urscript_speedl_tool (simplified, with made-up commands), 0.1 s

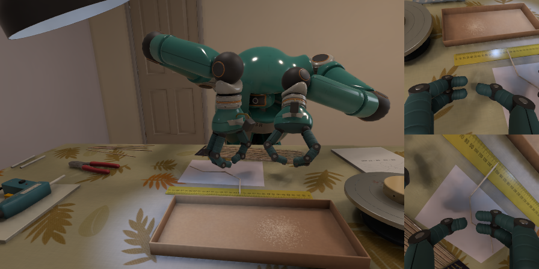R 57 234 547, 0 100 1, -84 0 -55, 13, tips 0 -16 130, 12 14 130, -12 14 130. L 193 227 508, -24 79 -57, -92 0 38, 13, tips 0 15 129, 12 -14 131, -12 -14 131. Camera 266, -2 27 96, 100 6 0

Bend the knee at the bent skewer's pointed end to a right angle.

right: speedl(in_tool([0.005, -0.005, 0.025, 0.20, 0.02, 0.04]), a=5)
right: rq_move(229)
right: set_thumb([0.000, 0.000, 0.000])
right: set_index([0.000, 0.000, 0.000])
right: set_middle([0.000, 0.000, 0.000])
left: speedl(in_tool([0.003, 0.001, 0.003, 0.00, 0.00, 0.00]), a=5)
left: rq_move(230)
left: set_thumb([0.000, 0.000, 0.000])
left: set_index([0.000, 0.000, 0.000])
left: set_middle([0.000, 0.000, 0.000])
